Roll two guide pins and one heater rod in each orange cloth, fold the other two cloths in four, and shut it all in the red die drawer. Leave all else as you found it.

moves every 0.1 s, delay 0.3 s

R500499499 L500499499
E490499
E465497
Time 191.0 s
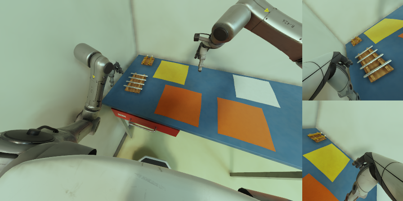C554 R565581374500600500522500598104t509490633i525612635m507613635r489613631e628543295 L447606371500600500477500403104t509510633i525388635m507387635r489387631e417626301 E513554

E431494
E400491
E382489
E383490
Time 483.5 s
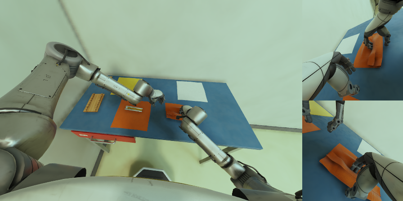C550 R557661344500600500510500600055t513515634i525587635m507587635r489587631e603635248 L512646362499600499418499443041t514478634i525420636m507421636r489420632e417549337 E506550

Rt500501500i500499500r500499500
Rt500502500i500496500m500496500r500498500
Rt500503500m500498500r500497500
R499499498t500501500i500499500r500499500
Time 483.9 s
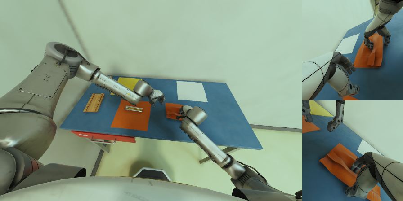C550 R557661343500600500510500600050t513519634i525585635m507585635r489583631e603635248 L512646362499600499418499443041t514478634i525420636m507421636r489420632e417549337 E506550

Ri500499500m500499500r500499500
Rt500505499i500497499m500497499r500497500
R500500499t500501500i500499500m500498500r500499500
Rm500499500r500499500
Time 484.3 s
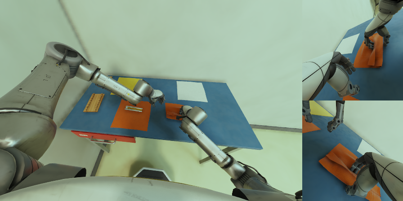C550 R557661343500600500510500600044t514522634i525582635m507582636r489580631e603635248 L512646362499600499418499443041t514478634i525420636m507421636r489420632e417549337 E506550

Rt500503500i500498500m500499500r500498500
Rt500499500i500499500r500501500
R499500498t500501500m500499500r500499500
Rt500498500i500498500m500498500r500501500
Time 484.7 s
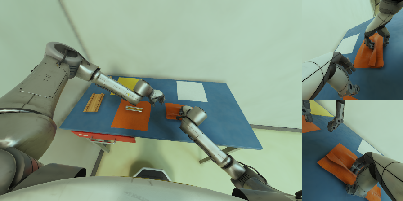C550 R557661343500600500510500600041t514524634i525581635m507581635r489579631e603635248 L512646362499600499418499443041t514478634i525420636m507421636r489420632e417549337 E506550

hold
Rm500498500
R500499499t500499500i499498500m500498500
hold
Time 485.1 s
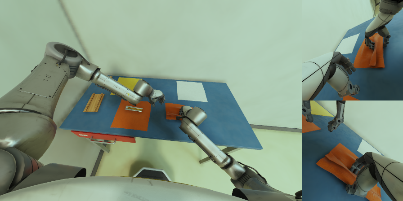C550 R557661343500600500510500600040t514524634i525580635m507580635r489579631e603635248 L512646362499600499418499443041t514478634i525420636m507421636r489420632e417549337 E506550

hold
hold
R500500498
Ri500500501
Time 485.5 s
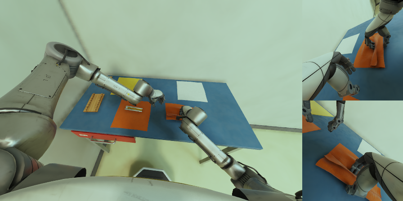C550 R557661343500600500510500600039t514523634i525578635m507578635r489579631e603635248 L512646362499600499418499443041t514478634i525420636m507421636r489420632e417549337 E506550

hold
R500499499i501500500
Rm499500500
Rt500499500i501501500m499501500r500501500
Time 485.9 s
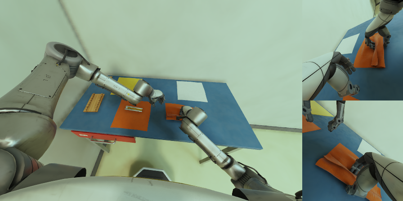C550 R557661343500600500510500600039t514523634i524578636m507578635r489579631e603635247 L512646362499600499418499443041t514478634i525420636m507421636r489420632e417549337 E506550

Rt500497500i500503500m499503500r500503500
R500498499t500498500i500502500r500502500
Rt499496500i500504500m501505500r500504500
Rr500503500
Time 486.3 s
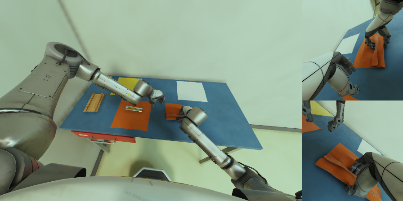C550 R557661343500600500510500600040t514522634i525579636m506579635r489579631e603635247 L512646362499600499418499443041t514478634i525420636m507421636r489420632e417549337 E506550

Rm501502500
hold
hold
hold
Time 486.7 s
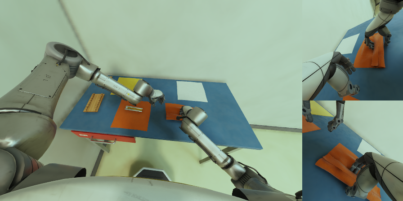C550 R557661343500600500510500600049t513518634i525583636m507584635r489584631e603635248 L512646362499600499418499443041t514478634i525420636m507421636r489420632e417549337 E506550

hold
R499495501499500500500t500499500i499501500m500501500r500501500
R500490501498500500500
R500487501496500500500
R500485500495500500500
R499481500493500501500
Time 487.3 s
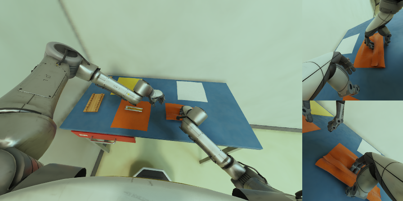C550 R557660343500600500510500600049t513518634i525583636m507584635r489584631e603635248 L512646362499600499418499443041t514478634i525420636m507421636r489420632e417549337 E506550

R499479498492500501500t500501500i500499500r500499500
R499482497491500501500m500499500
R500488495490500501500t500502500i500498500m500498500r500498500
R499494489489500501500t500504500i500498500m500499500r500499500
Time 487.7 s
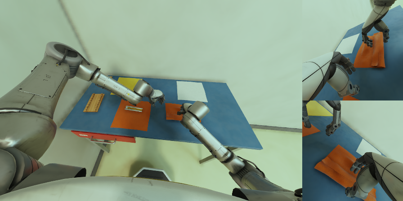C550 R557654343499600492510508599051t513517634i524584636m507585635r489585631e603633255 L512646362499600499418499443041t514478634i525420636m507421636r489420632e417549337 E506550

R498497483489500501500t500507499i500496499m500498499r500498500e499496509
R498499483490500501500t500501500i500498500m500499500r500499500e503495507
R498501486492500500500i501500500m500498500r500499500e504495506
R499507490495500500500e503498501
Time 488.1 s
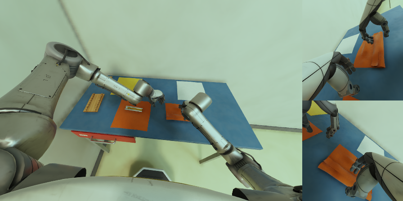C550 R557649340498598478510522597047t513519634i524582636m507583635r489583631e602632261 L512646362499600499418499443041t514478634i525420636m507421636r489420632e417549337 E506550

R499512493i500501500
R499512495
R500509497
R500507499500500500500
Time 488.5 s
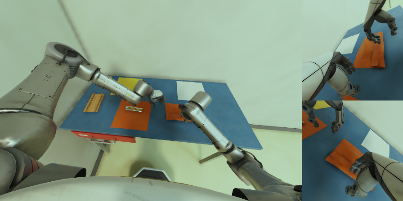C550 R556650334497594467510533594044t514521634i525581636m507581635r489582631e603631262 L512646362499600499418499443041t514478634i525420636m507421636r489420632e417549337 E506550

R500505500
R500503500
R500501500
R500499501
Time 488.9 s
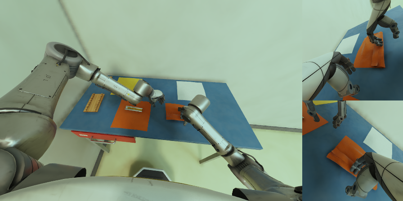C550 R556655333497594466510534594045t514520634i525581636m507581635r489582631e603631260 L512646362499600499418499443041t514478634i525420636m507421636r489420632e417549337 E506550

R500499503
R500499505
R500499506
R500499507
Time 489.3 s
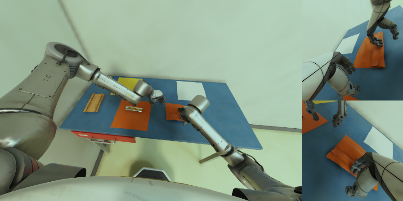C550 R556656333497594466510534594045t514520634i525581636m507581635r489582631e603632259 L512646362499600499418499443041t514478634i525420636m507421636r489420632e417549337 E506550

R501499508
R501499508
R500499507
R500499506
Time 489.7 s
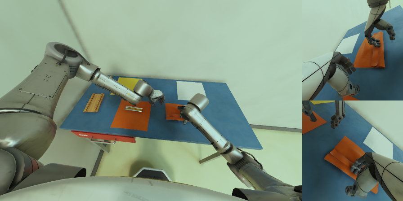C550 R556656336497594466509534594045t514520634i525581636m507581635r489582631e603631262 L512646362499600499418499443041t514478634i525420636m507421636r489420632e417549337 E506550

R501499506
R501499506
R500499506
R500499505
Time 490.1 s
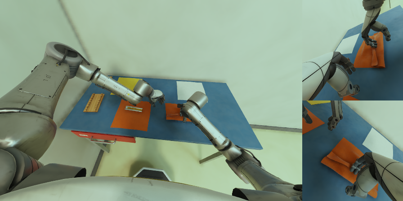C550 R557656340497594466510534594045t514520634i525581636m507581635r489582631e602630264 L512646362499600499418499443041t514478634i525420636m507421636r489420632e417549337 E506550

R500499505
R500500506
R500500506
R500499506
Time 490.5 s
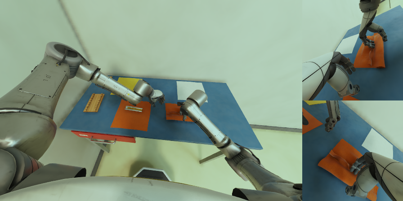C550 R557656343497594466509534594045t514520634i525581636m507581635r489582631e602629266 L512646362499600499418499443041t514478634i525420636m507421636r489420632e417549337 E506550

R500499505
R500499503
hold
hold
